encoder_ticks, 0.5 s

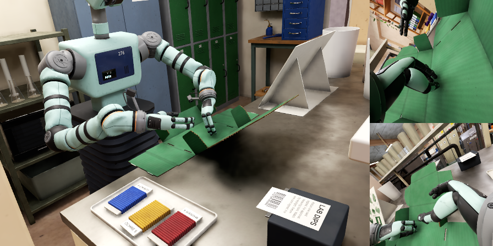R joints 39 31 -7 87 96 -58 61, 606 -132 133, 3 98 -21, 100 -5 -8, 54, tips 13 6 104, 18 73 106, 3 73 105. L joints 56 31 -43 90 64 -66 13, 583 30 17, 31 -1 -95, -53 83 -18, 7, tips 12 -29 104, 18 -50 106, 3 -49 105. Torso joints 266. Base. Camera 1175 -693 456, -65 65 -39, 73 68 -9
2493,2397,1971,3043,3139,1386,2747,54,13,6,104,18,73,106,3,73,105,2683,2402,1561,3076,2774,1303,2191,7,12,-29,104,18,-50,106,3,-49,105,266,0,0,2048

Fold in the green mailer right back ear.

2474,2321,1991,2984,3203,1428,2668,71,13,-1,105,18,81,106,3,81,105,2677,2400,1560,3068,2770,1312,2183,17,16,-20,107,18,-49,106,3,-49,105,266,0,0,2048
